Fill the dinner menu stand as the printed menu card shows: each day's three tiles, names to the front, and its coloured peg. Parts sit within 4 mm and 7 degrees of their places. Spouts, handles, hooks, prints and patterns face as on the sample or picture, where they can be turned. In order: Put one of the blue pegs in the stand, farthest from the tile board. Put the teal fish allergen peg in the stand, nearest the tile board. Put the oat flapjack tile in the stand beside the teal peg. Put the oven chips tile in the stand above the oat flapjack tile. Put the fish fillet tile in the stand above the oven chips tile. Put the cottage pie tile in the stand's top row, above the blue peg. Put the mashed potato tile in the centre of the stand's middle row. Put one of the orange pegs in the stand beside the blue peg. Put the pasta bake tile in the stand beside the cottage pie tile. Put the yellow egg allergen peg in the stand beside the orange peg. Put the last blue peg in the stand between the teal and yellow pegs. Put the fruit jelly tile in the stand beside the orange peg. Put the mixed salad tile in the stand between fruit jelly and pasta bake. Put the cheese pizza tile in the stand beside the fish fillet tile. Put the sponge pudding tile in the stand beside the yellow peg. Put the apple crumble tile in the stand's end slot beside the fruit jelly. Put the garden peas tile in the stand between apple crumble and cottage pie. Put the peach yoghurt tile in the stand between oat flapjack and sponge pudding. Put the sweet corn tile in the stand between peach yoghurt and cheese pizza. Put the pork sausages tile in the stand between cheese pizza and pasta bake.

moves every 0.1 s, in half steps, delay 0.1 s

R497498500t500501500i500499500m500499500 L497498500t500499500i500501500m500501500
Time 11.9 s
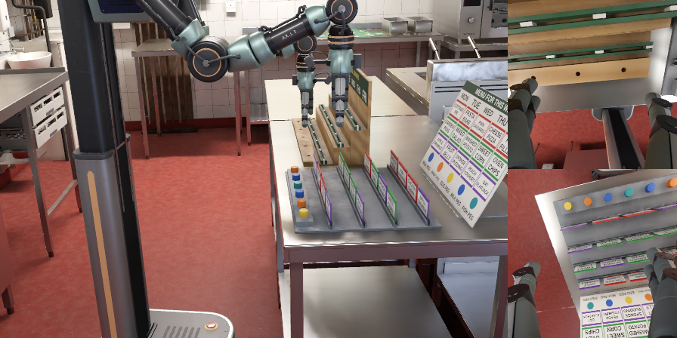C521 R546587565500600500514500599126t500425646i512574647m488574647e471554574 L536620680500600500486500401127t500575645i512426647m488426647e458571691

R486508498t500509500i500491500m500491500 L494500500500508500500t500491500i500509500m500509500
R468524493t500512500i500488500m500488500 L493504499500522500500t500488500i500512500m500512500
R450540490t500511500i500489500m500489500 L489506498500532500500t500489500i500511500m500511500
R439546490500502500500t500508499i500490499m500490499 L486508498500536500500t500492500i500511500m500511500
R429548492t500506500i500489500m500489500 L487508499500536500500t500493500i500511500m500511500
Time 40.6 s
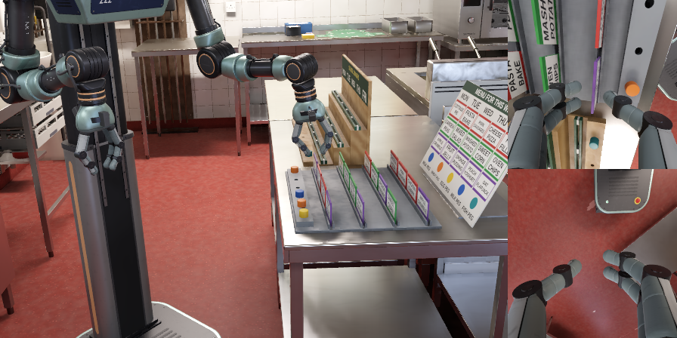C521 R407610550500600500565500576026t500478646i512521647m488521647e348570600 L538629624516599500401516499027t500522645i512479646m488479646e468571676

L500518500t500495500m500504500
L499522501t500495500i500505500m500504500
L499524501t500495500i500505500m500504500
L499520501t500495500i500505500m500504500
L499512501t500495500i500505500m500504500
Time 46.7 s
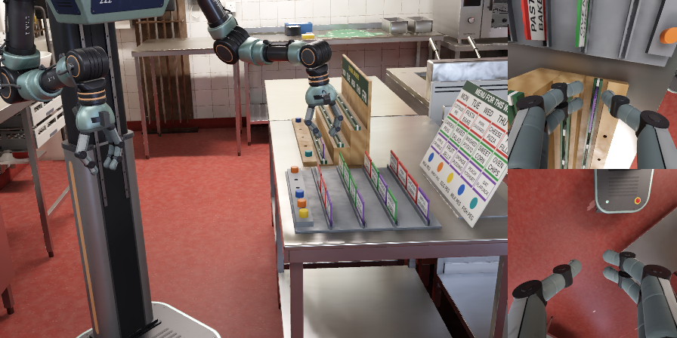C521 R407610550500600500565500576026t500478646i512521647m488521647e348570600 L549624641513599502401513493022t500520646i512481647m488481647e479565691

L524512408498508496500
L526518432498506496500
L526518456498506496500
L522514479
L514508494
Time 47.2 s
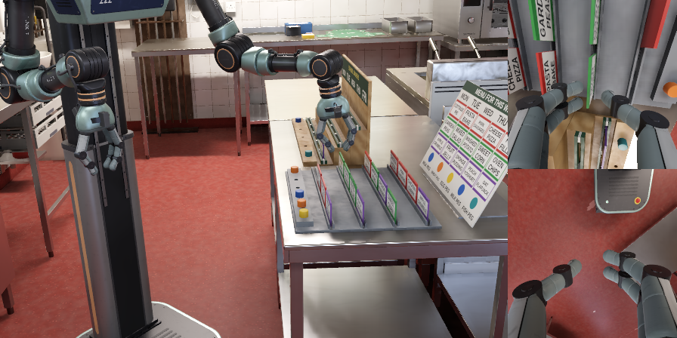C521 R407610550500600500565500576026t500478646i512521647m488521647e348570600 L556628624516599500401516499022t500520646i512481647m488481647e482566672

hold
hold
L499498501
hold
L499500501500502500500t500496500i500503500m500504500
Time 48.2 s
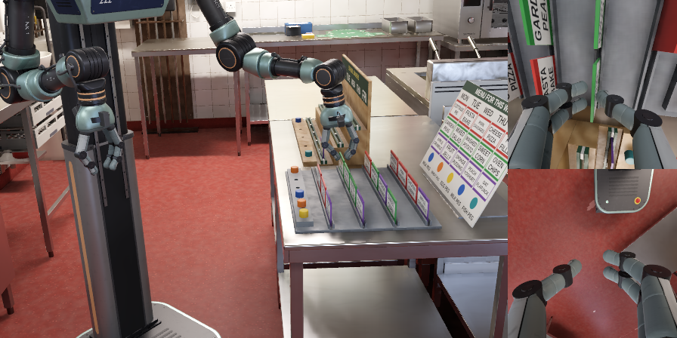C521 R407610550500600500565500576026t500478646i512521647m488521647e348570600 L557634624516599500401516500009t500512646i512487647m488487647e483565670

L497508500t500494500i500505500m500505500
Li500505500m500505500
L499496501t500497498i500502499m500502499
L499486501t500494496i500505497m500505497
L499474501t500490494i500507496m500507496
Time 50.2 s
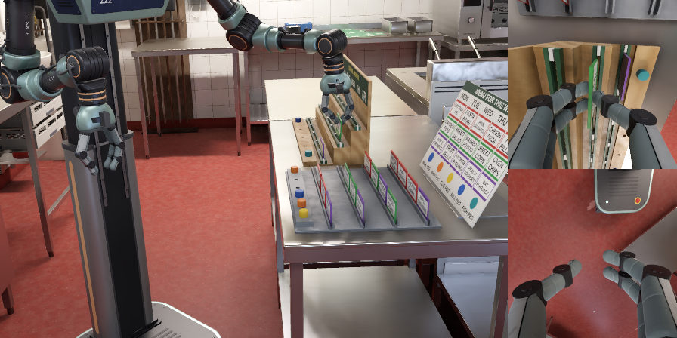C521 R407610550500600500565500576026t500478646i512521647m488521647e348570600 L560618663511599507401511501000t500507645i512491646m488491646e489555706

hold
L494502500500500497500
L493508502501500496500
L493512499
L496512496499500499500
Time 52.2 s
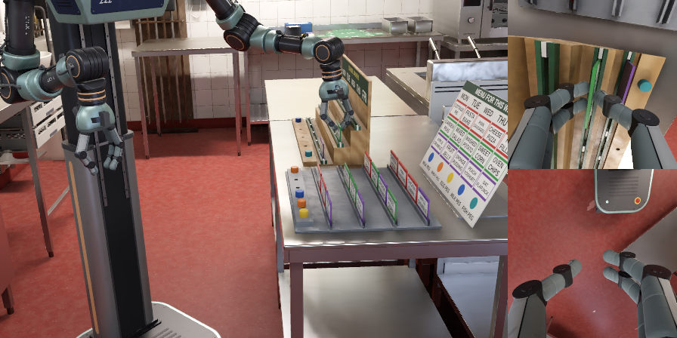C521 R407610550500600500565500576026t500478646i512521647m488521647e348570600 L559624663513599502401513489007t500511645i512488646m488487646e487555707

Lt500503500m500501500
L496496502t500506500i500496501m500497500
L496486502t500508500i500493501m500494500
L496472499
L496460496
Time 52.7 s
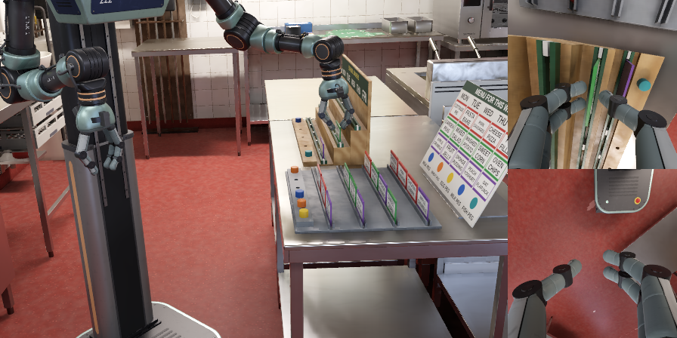C521 R407610550500600500565500576026t500478646i512521647m488521647e348570600 L559622663513599502401513489018t500518645i512484647m488483646e487555708

L494454489499502499500
L487456467
L483460441501502499500
L479472416501504499500
L475486402
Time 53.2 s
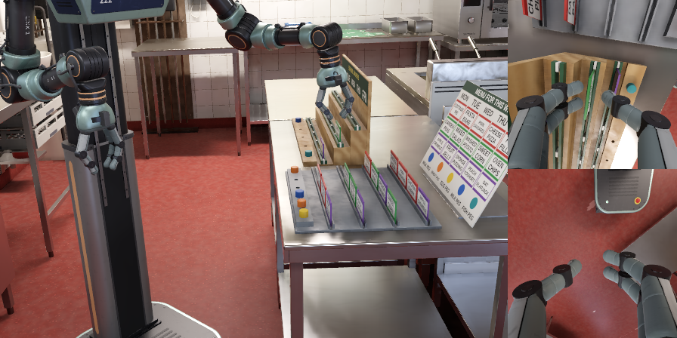C521 R407610551500600500565500576026t500478646i512521647m488521647e348570600 L557612654514599502401514491023t500520645i512481647m488481647e488555707

L475500396500504500500
L475512396499504499500
L474520398500504497500
L474524404501504499500
L471526401499504499500
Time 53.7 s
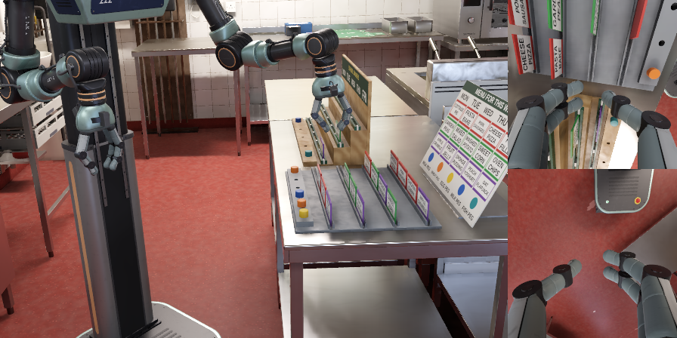C521 R407610550500600500565500576026t500478646i512521647m488521647e348570600 L550615624515599501401515495023t500520645i512481647m488481647e481567674

L468528404499504499500
L466534407500504497500
L463538415500504497500
L463538434499504499500
L468532455499504499500
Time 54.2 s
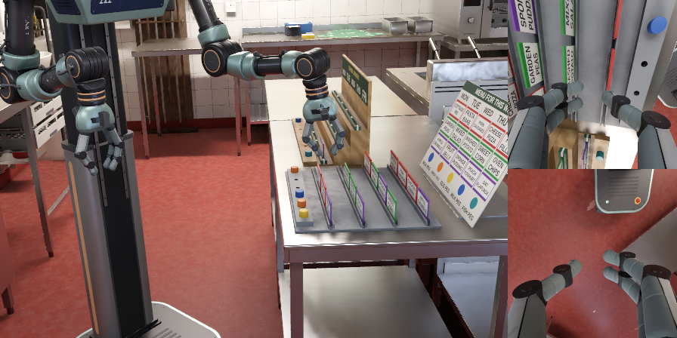C521 R407610550500600500565500576026t500478646i512521647m488521647e348570600 L541625600516599500401516499023t500520645i512481647m488481647e472567653

L476524476
L482516490
L490508499
hold
hold
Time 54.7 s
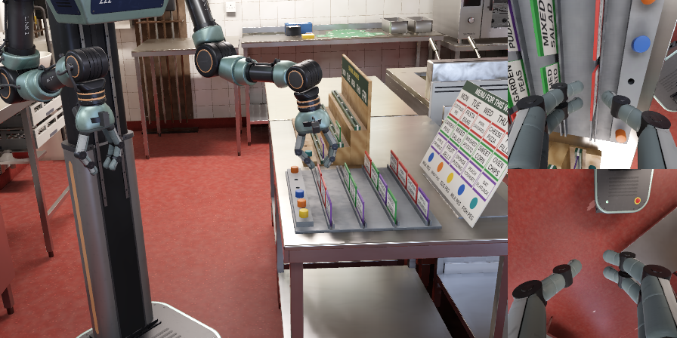C521 R407610550500600500565500576026t500478646i512521647m488521647e348570600 L538629597516599500401516500023t500520645i512481647m488481647e469567650

hold
hold
hold
L499498504
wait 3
L500512500t500495500i500506500m500505500
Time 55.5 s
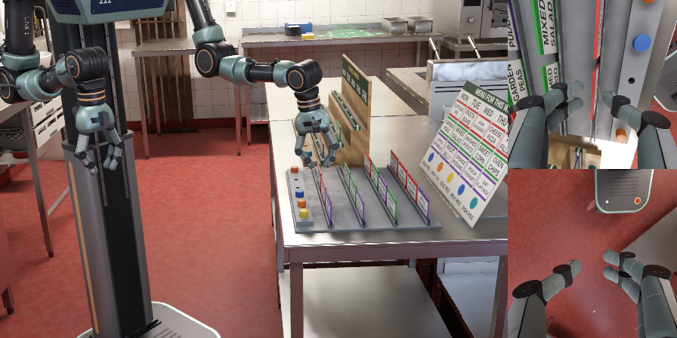C521 R407610550500600500565500576026t500478646i512521647m488521647e348570600 L538629597516599500401516500023t500520645i512481647m488481647e469567651

L503524500501500501500
L503528500t500495500i500506500m500505500
L500522500t500495500i500506500m500505500
L499514501t500495500i500506500m500505500
L499504501t500495500i500506500m500505500
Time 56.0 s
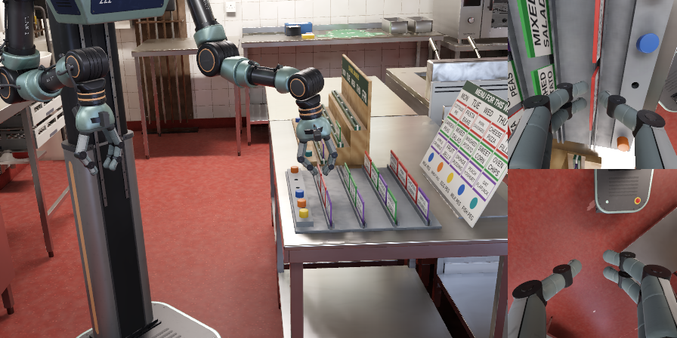C521 R407610550500600500565500576026t500478646i512521647m488521647e348570600 L538635597515599500401515500009t500513645i512489647m488487647e471566650

Lt500495500i500506500m500505500
L499494501t500495500m500505500
L499484501t500501500i500501499m500505500
L499474501t500496498i500505498m500502499
L499470504t500492496i500507496m500504497
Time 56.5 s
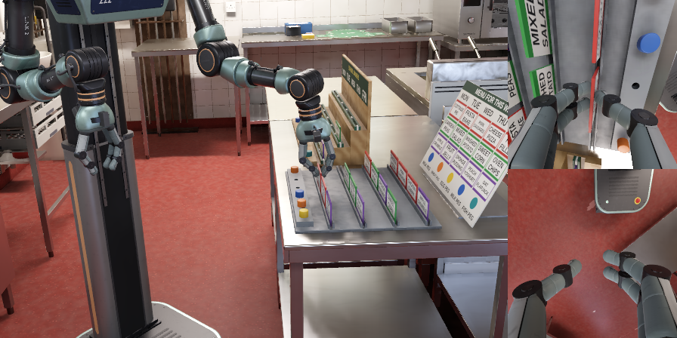C521 R407610550500600500565500576026t500478646i512521647m488521647e348570600 L538633597516599500401516500002t500511646i512492647m488492647e470567650

L502468510501500499500t500488494i500509496m500505496
L511458529503500497500t500489495m500506497
L519444547503500497500m500507497
L529436564504500496500
L532432575505500494500
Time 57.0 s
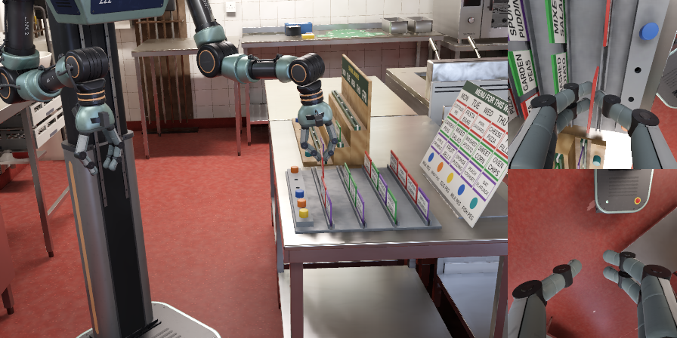C521 R407610550500600500565499576026t500478646i512521647m488521647e348570600 L541622604518598502402518500000t500509645i512494647m488492646e472568657

L534438585505500494500
L533448589503498494500
L533458597503498494500
L532466602504500493500
L534476603504500493500
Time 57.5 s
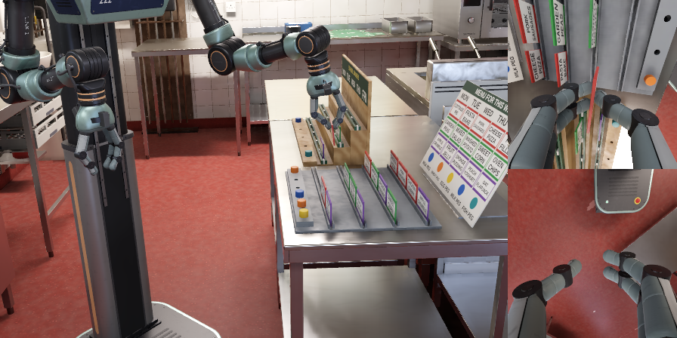C521 R407610550500600500565500576026t500478646i512521647m488521647e348570600 L551608628523597505403523500000t500509645i512494647m488492646e480567679

L535482602503500494500
L539486600503500494500
L543488596501500493500
L545492576500498494500
L542496552501498496500
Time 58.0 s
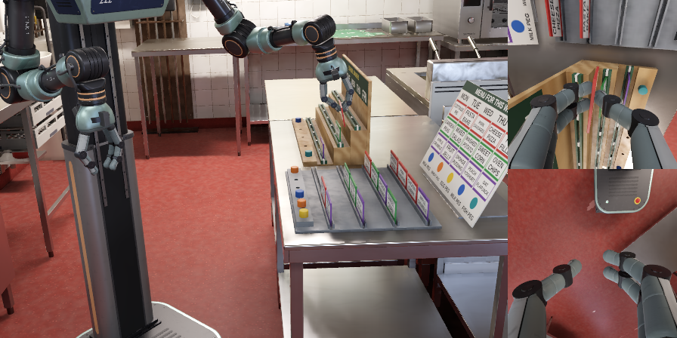C521 R407610550500600500565500576026t500478646i512521647m488521647e348570600 L562604654529595507404529501000t500509645i512494647m488492646e488555706

L535500529501500496500
L525502511
hold
L500498500
hold
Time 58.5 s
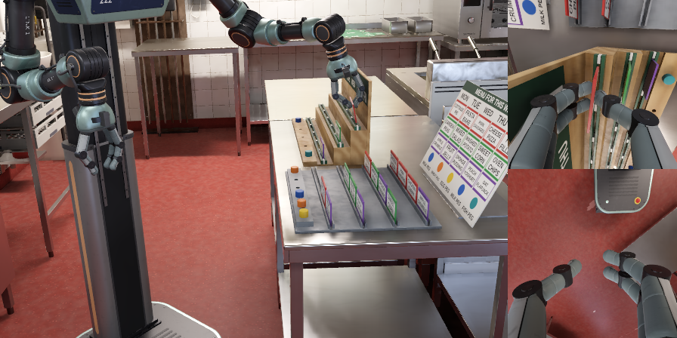C521 R407610550500600500565500576026t500478646i512521647m488521647e348570600 L569605659531595507405531500000t500509645i512494647m488492646e491553707

hold
hold
hold
L497496497
L496496496
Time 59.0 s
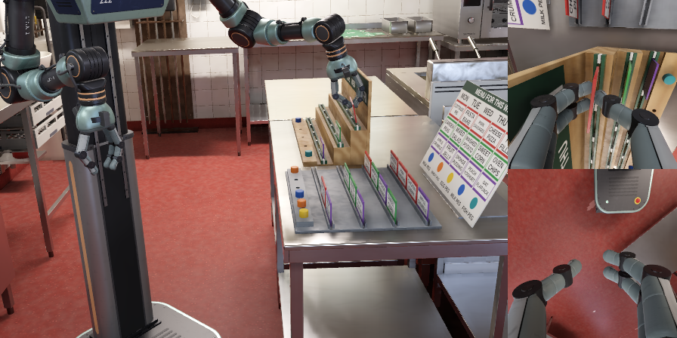C521 R407610550500600500565500576026t500478646i512521647m488521647e348570600 L569605659531595507405531500000t500509645i512494647m488492646e491553707

hold
hold
hold
L497500503499494499500
L497502503500488497500
L497502503501490499500
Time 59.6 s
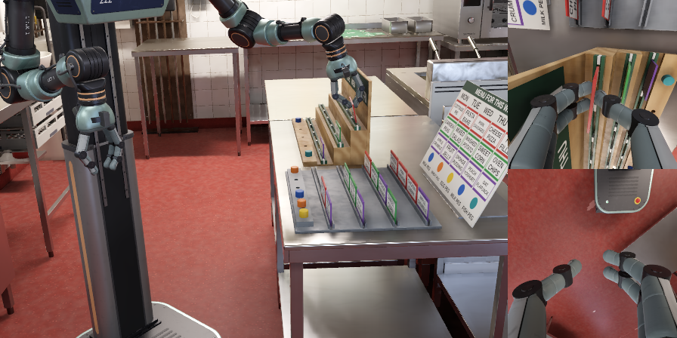C521 R407610550500600500565500576026t500478646i512521647m488521647e348570600 L569605660532595508405532497000t500509645i512494647m488492646e490553707

L497502500
L499506499
L500510494499500499500
L501510499497500494500
L503506503495500490500
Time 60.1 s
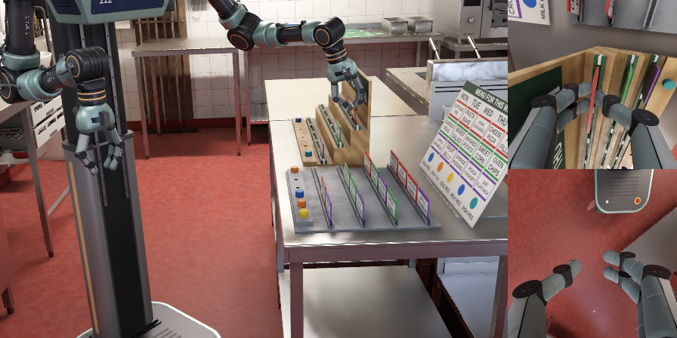C521 R407610550500600500565500576026t500478646i512521647m488521647e348570600 L570607659532594509406533494000t500509645i512494647m488492646e489555705

L503504506494496486500
L503504506494492486500
L504504504495488488500
L506504503497486489500
hold
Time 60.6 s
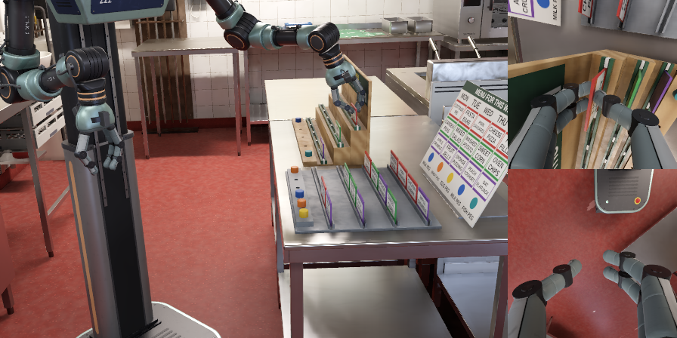C521 R407610550500600500565500576026t500478646i512521647m488521647e348570600 L571609660542591507410542486000t500509645i512494647m488490647e487555708

Lt500491496i500507497m500510495
hold
hold
L497500500500496497500t500496499i500504499m500506498
L497500500500494494500t500500501i500501500m500500501
L494500500499496489500t500502500i500499500m500499500
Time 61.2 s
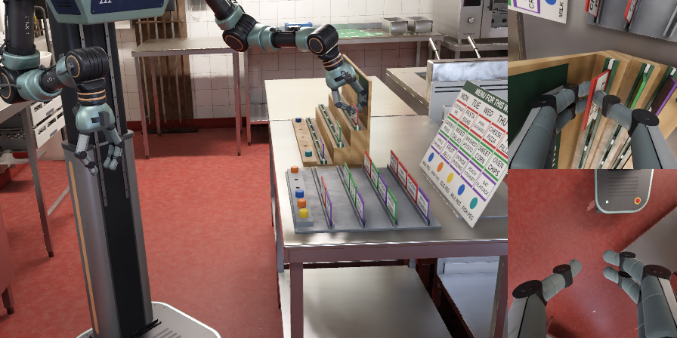C521 R407610550500600500565500576026t500478646i512521647m488521647e348570600 L572609660544590508412544483000t500509645i512493647m488489647e486556708

L494500500500498482500t500503499i500497499m500498499
L496502502500500482500t500504500i500496499m500497499
L496500502499504483500t500505500i500493499m500496499
L497498500499504489500t500505501m500497499
Lt500503500m500499499
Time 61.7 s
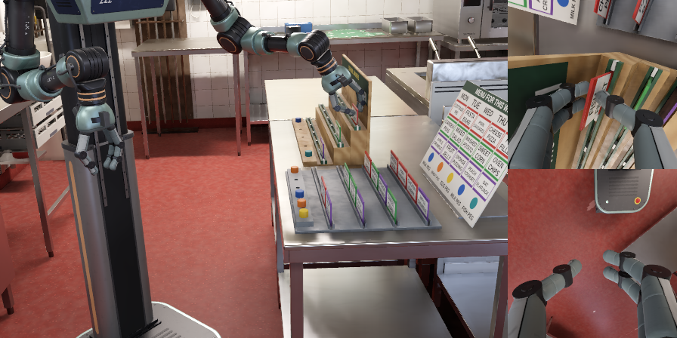C521 R407610550500600500565500576026t500478646i512521647m488521647e348570600 L571610660556582508419557483011t500514645i512488646m488485647e481557710

Li500499500m500501500
L497498500
hold
Lt500500501
hold
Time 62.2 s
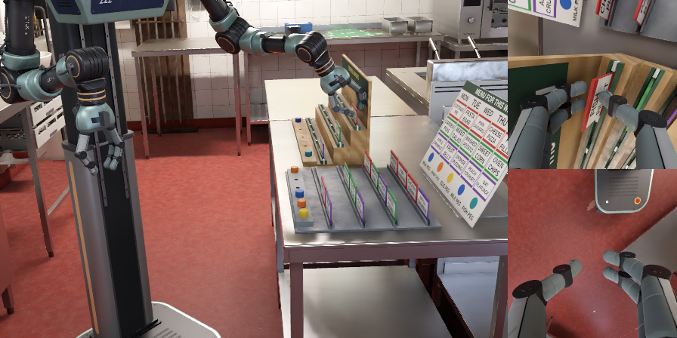C521 R407610550500600500565500576026t500478646i512521647m488521647e348570600 L571610660557582507420557483014t500516645i512486646m488485647e480557710

L499494501500504500500
L497488503500512500500
L496480502500512500500
L494472500i500499501
L492470500500502503500
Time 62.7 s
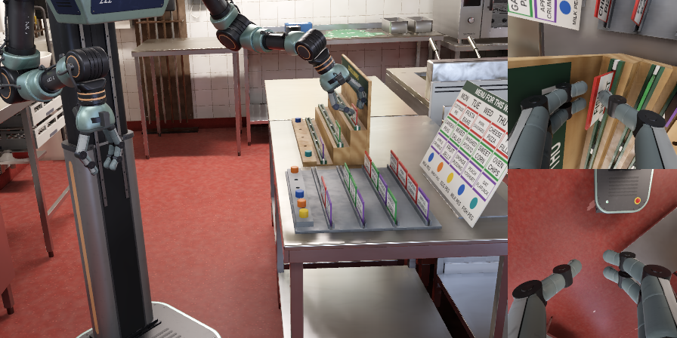C521 R407610550500600500565500576026t500478646i512521647m488521647e348570600 L571607660557582504419557488014t500516646i512486646m488485647e482554714

L487474499500500508500
L487482499500500508500
L493490499
hold
hold
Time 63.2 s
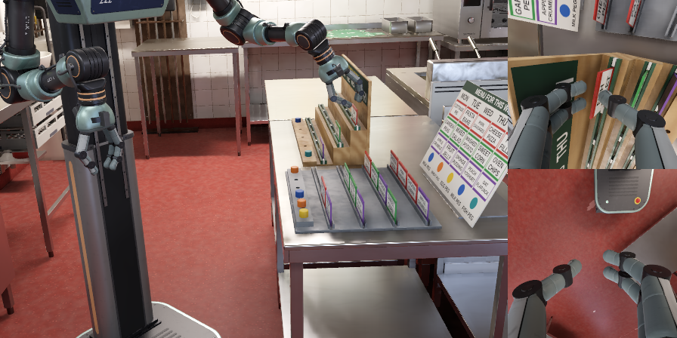C521 R407610550500600500565500576026t500478646i512521647m488521647e348570600 L569603660553584504416553489014t500516646i512485647m488485647e484551716

hold
hold
hold
hold
hold
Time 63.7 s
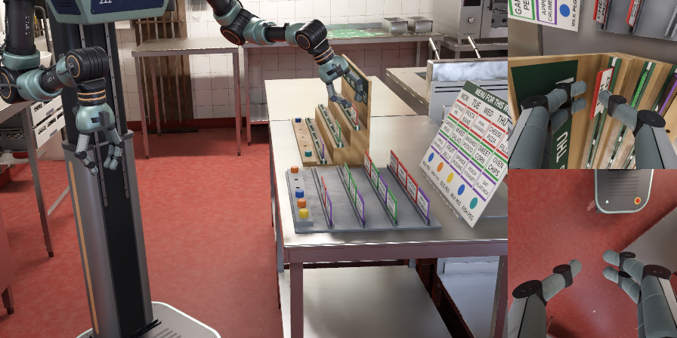C521 R407610550500600500565500576026t500478646i512521647m488521647e348570600 L569603660553584504416553489014t500516646i512485647m488485647e484551716

L494500489500500503500t500503500i500497500m500496500
L492502474t500504500i500496500
L486506450500502506500
L482510427500502508500m500498500
L478512410501502511500
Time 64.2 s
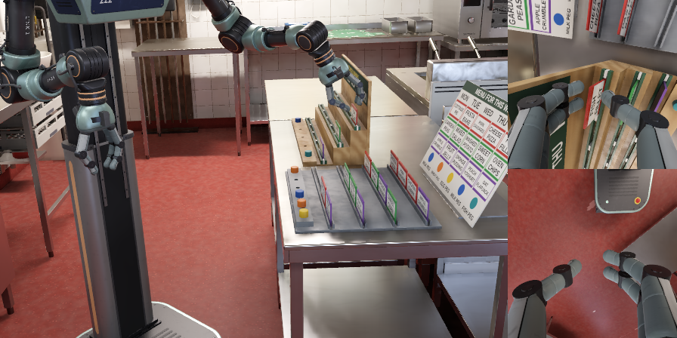C521 R407610551500600500565500576026t500478646i512521647m488521647e348570600 L568604652550586503414550490022t500520646i512482647m488482647e483557709

L475512402501504511500
L475514399501504511500
L475516405501502511500
L475518405501502511500
L474520404501504511500
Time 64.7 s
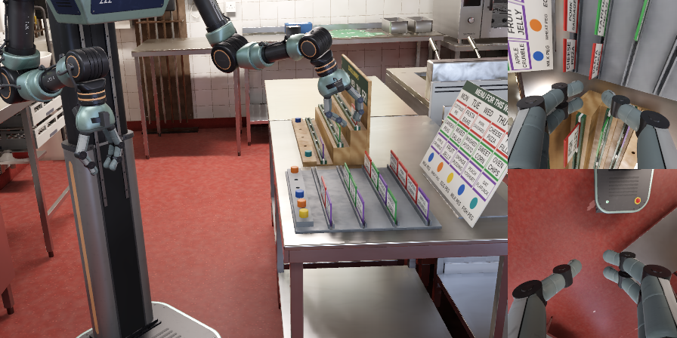C521 R407610550500600500565500576026t500478646i512521647m488521647e348570600 L562609626540591503409540492022t500520646i512481647m488481647e479567679

L471520407501504511500
L468522407499504513500
L464524408499504513500
L460526410499504513500
L460528413499502513500
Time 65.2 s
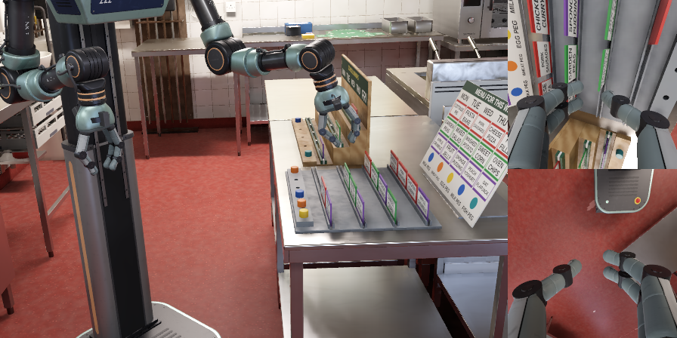C521 R407610550500600500565500576026t500478646i512521647m488521647e348570600 L554616601529596502405530496022t500520646i512481647m488481647e476566654

L459530414498502511500
L459532420498504511500
L458532424498504511500
L461528438499504510500
L465524452499502507500
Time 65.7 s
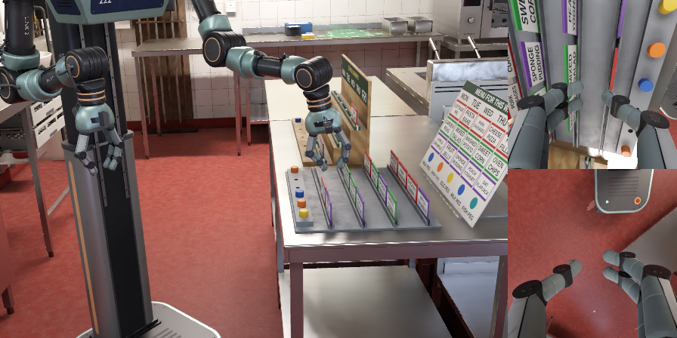C521 R407610550500600500565500576026t500478646i512521647m488521647e348570600 L542626577518598501402518499022t500520646i512481647m488481647e477556634

L476516473499502504500
L482510487499500504500
L491504498
hold
hold
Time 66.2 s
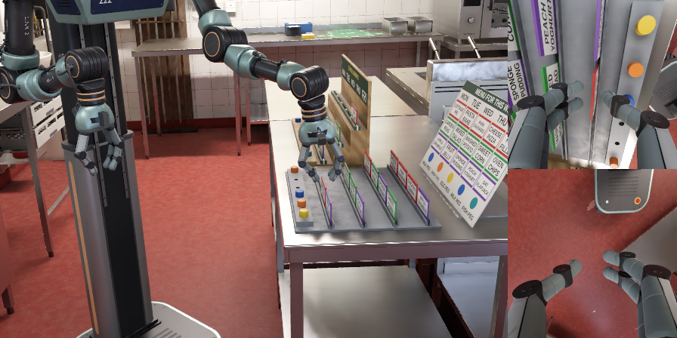C521 R407610550500600500565500576026t500478646i512521647m488521647e348570600 L538629572515599500401515499022t500520646i512481647m488481647e477554630

hold
hold
hold
L499498504
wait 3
L500510503499502499500t500494500i500506500m500505500
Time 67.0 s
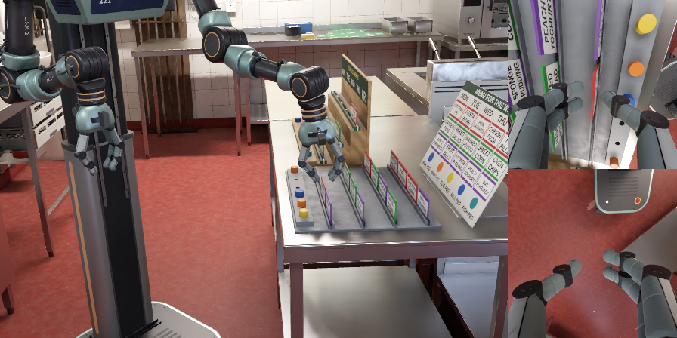C521 R407610550500600500565500576026t500478646i512521647m488521647e348570600 L538629573515599500401515499022t500520646i512481647m488481647e477554631

L501524501
L500528503t500494500i500506500m500506500
L500522500t500494500i500506500m500506500
L499514501t500494500i500506500m500506500
L499504501t500494500i500506500m500506500
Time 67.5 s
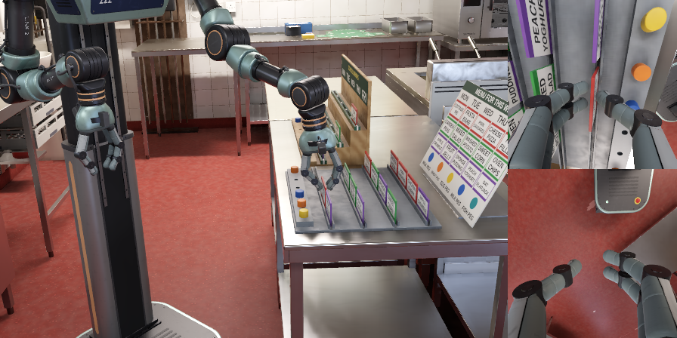C521 R407610550500600500565500576026t500478646i512521647m488521647e348570600 L538635573515599500401515500005t500511646i512490647m488489647e479553630

Lt500494499i500506499m500506499
L497494503t500498499i500503499m500502499
L497486503t500495497i500505497m500504498
L499476501t500491495i500507496m500506497
L499466504499502499500t500489495i500508496m500507497
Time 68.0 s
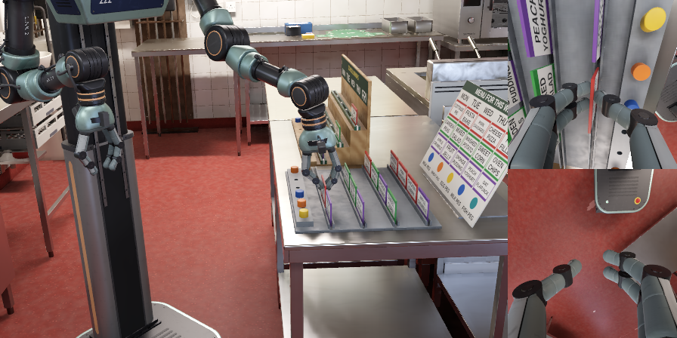C521 R407610550500600500565500576026t500478646i512521647m488521647e348570600 L538634573515599500401515500000t500509646i512492647m488491647e479553630

L498460511
L492458533501502499500m500507497
L487460556501502499500
L485466576500504497500
L487474588500504497500
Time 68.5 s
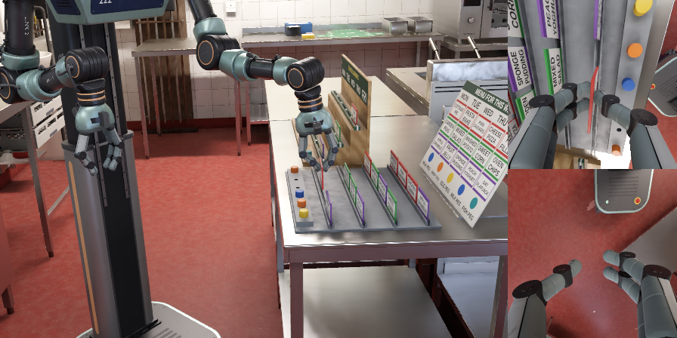C521 R407610550500600500565499576026t500478646i512521647m488521647e348570600 L536623583517599499401517502000t500508645i512492646m488492647e469563640

L495484592501504499500
L503492586501504499500
L516502566501504499500
L524508548501502499500
L524508527
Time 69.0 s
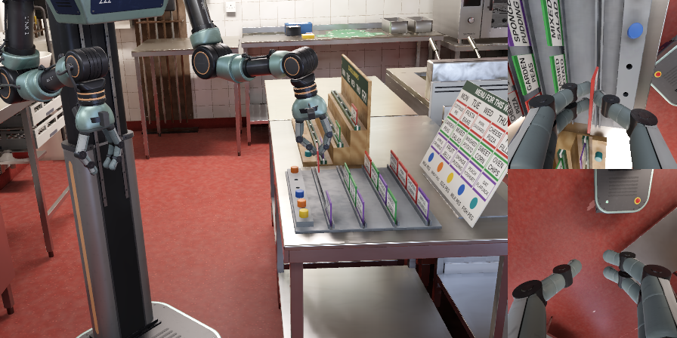C521 R407610550500600500565500576026t500478646i512521647m488521647e348570600 L538621602519598499402519506000t500508645i512492646m488492647e467569654

L518506513501500499500
hold
hold
hold
hold
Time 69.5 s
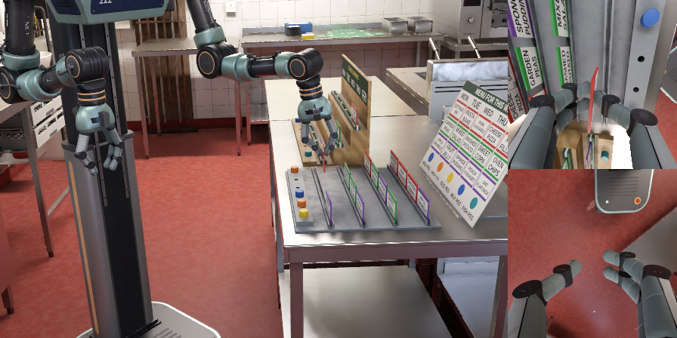C521 R407610550500600500565500576026t500478646i512521647m488521647e348570600 L541623604519598499402519506000t500508645i512492646m488492647e470569657

hold
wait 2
L497498500 B501499504
B505495517
B510490535
B515485550
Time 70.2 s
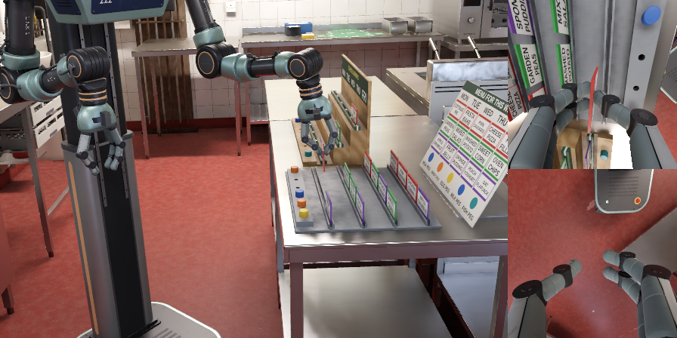C521 R410609549500600500562500578026t500478646i512521647m488521647e350570595 L542623608519598500402519502000t500508645i512492646m488492647e469569658

B518483560
B519482564
B518483561
B515485551
B511489539
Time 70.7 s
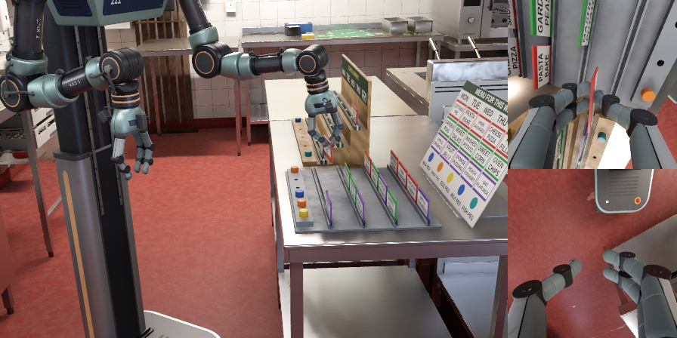C521 R432610541500600501544499590026t500478646i512521647m488521647e363570573 L548623627519598504404519481000t500508645i512492646m488492647e465569661

B505495520
hold
hold
hold
hold
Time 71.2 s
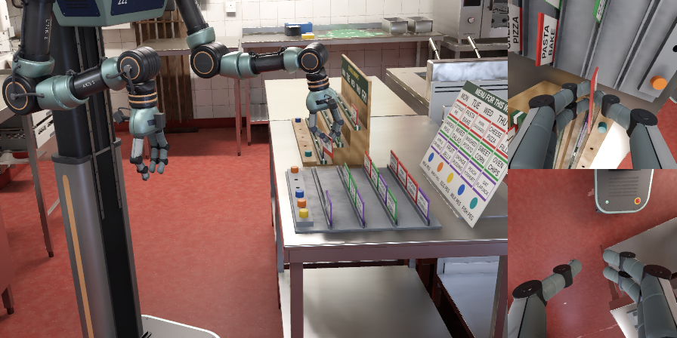C521 R437610541500600500539500592026t500478646i512521647m488521647e365569570 L548623633519598505405519476000t500508645i512492646m488492647e464569661

hold
hold
hold
hold
L496496504
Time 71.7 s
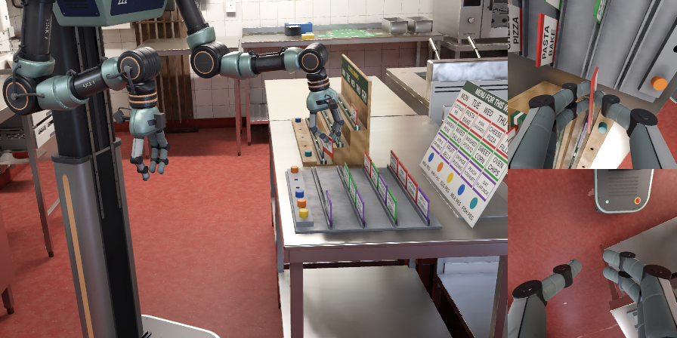C521 R437610540500600500539500592026t500478646i512521647m488521647e366570570 L548623632519598505405519476000t500508645i512492646m488492647e464569661

L498490511
L498480523500502500500i500507498m500508497
L496466543
L495456565503504500500
L497456584503506500500
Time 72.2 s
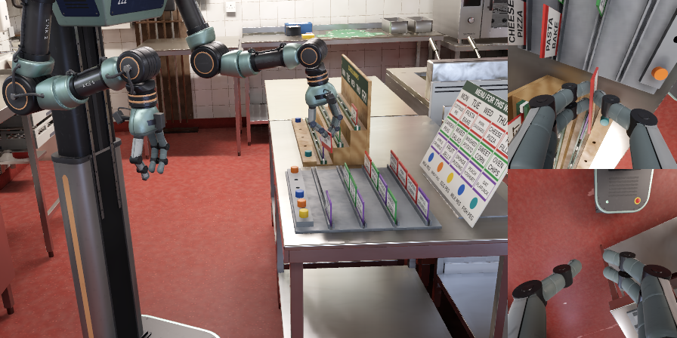C521 R437610541500600500539500592026t500478646i512521647m488521647e366570570 L548619637519598505405519477000t500508645i512492647m488492647e464569666

L498460595
L501470600501504501500
L507478603503506500500
L509484603503506500500
L511486604501504499500
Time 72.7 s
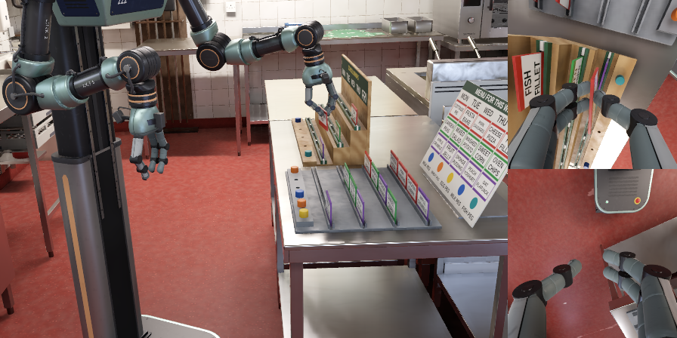C521 R437610541500600500539500592026t500478646i512521647m488521647e366570570 L548610663519598506404520482000t500508645i512492647m488492647e466566692

L511488601501504499500
L512490603501506499500
L512490603501506499500
L511486601503504497500
L511486601503504497500
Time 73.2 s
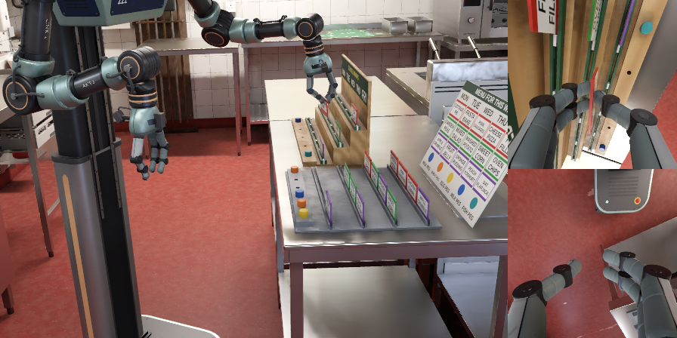C521 R437610541500600500539500592026t500478646i512521647m488521647e366570570 L552607694521598507403521487000t500508645i512492647m488492647e468546724

L512484600501506496500
L512484603501506496500
L511484601501506496500
L512486603501504496500
L512488603503504494500
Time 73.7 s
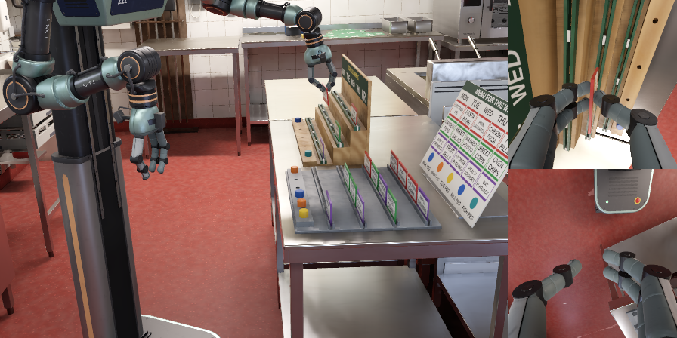C521 R437610541500600500539500592026t500478646i512521647m488521647e366570570 L556604722524597507403525493000t500508645i512492647m488492647e469523739

L512492600503506494500
L514494601503506494500
L516498598501504496500
L520502594503504494500
L525506577503504494500
